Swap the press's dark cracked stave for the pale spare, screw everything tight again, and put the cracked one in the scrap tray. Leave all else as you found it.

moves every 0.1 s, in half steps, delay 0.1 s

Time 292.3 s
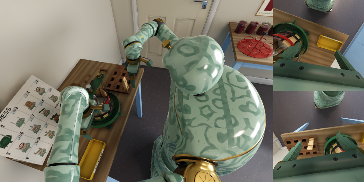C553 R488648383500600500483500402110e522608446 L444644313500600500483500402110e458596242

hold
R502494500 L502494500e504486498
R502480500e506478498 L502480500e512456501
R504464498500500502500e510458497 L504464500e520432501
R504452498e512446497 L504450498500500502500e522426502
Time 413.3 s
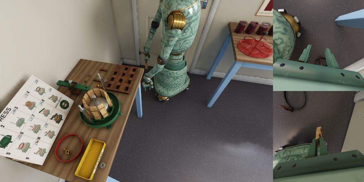C553 R508820605500600500494500600009e530701629 L514823493500600501407500463045e548703486

B502480571
B502481566
B502483561
B501484555
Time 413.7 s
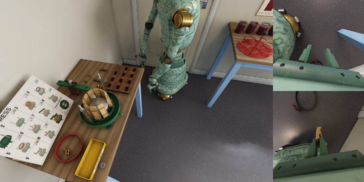C553 R498820596500600500473500596009e515701624 L527823488500600501417500445045e561703488

B501486548
B501489540
B500491532
B500493524
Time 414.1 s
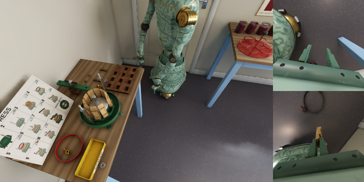C553 R492820589500600500460500592009e506701620 L536823486500600501425500434045e570703491

B500496516
B500498508
B503498508
B508497519
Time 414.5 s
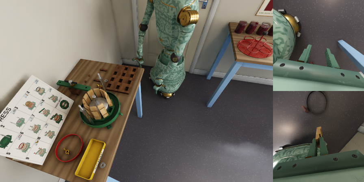C553 R491820586500600500456500590009e503701618 L539823486500600501428500430045e572703491

B515495536
B521493550
B524491559
B526491563
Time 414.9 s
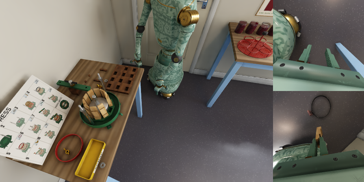C553 R482820574500600500446500584009e489701606 L542823480500600500437500422045e574703490

B526491563
B524492559
B520493549
B515495536
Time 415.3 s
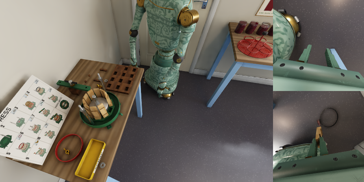C553 R472820554500600500431500573009e473701587 L548823473500600500452500412045e578703488

B508497519
hold
hold
hold
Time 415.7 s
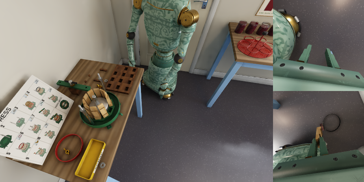C553 R470820549500600500428500569009e471701583 L550823471499600500457500410045e578703488

hold
R498498506
R495494514
R490490525500502500500
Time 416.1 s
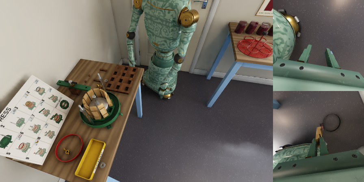C553 R469820550500600500428500569009e470700585 L550823471499600500457500410045e578703488

R486488533
R483488539500502500500
R485486541500502500500
R485486541
